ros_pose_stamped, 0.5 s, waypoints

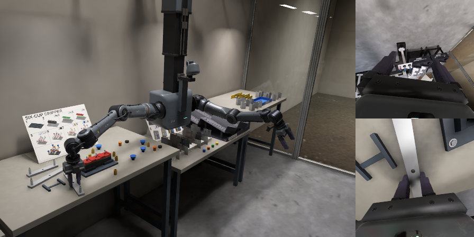R 220 -894 868, 0 -1 -100, 13 99 -1, 30. L 807 307 978, 43 37 -83, -9 93 36, 94. Base. Camera 1464 -1425 1658, -67 68 -31, 70 71 5
right_pose: {position: {x: 0.2195, y: -0.8943, z: 0.8685}, orientation: {x: 0.064, y: 0.998, z: -0.004, w: 0.001}}
right_gripper: {position: 0.0298}
left_pose: {position: {x: 0.8073, y: 0.3072, z: 0.9780}, orientation: {x: -0.001, y: 0.956, z: 0.191, w: 0.225}}
left_gripper: {position: 0.0940}
base: {forward: 0.0000, left: 0.0000, turn_left: 0.000}

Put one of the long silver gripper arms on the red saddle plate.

right_pose: {position: {x: 0.2149, y: -0.8831, z: 0.9115}, orientation: {x: 0.057, y: 0.998, z: 0.000, w: 0.004}}
right_gripper: {position: 0.0000}
left_pose: {position: {x: 0.8070, y: 0.3074, z: 0.9779}, orientation: {x: -0.001, y: 0.956, z: 0.191, w: 0.225}}
base: {forward: 0.0000, left: -0.0001, turn_left: 0.000}
